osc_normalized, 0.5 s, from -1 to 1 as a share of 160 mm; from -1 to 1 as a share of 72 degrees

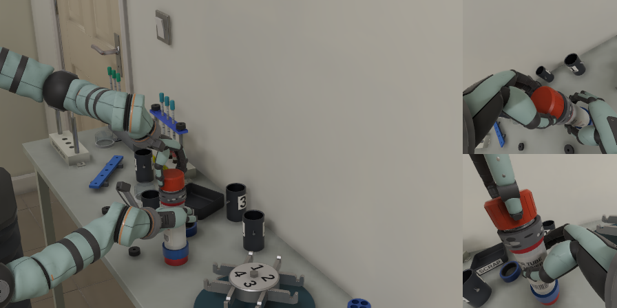R 479 -39 936, 23 84 -50, 96 -27 0, 41, tips 13 13 104, 18 67 105, 4 67 106. L 479 -33 1028, -1 -1 -100, -84 -54 1, 45, tips 12 -12 105, 18 -70 105, 3 -69 105. Base. Camera 131 -1403 1712, 31 86 -41, 94 -34 -2

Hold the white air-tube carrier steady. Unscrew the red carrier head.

[0.000, -0.003, 0.000, 0.000, 0.000, 0.000, 0.35, 0.000, 0.000, 0.000, 0.000, 0.000, 0.000, 0.000, 0.000, 0.000, 0.003, -0.005, 0.000, -0.005, 0.001, 0.229, 0.07, -0.027, 0.261, 0.101, 0.005, -0.184, 0.042, -0.004, -0.108, 0.025, 0.000, 0.000, 0.000]
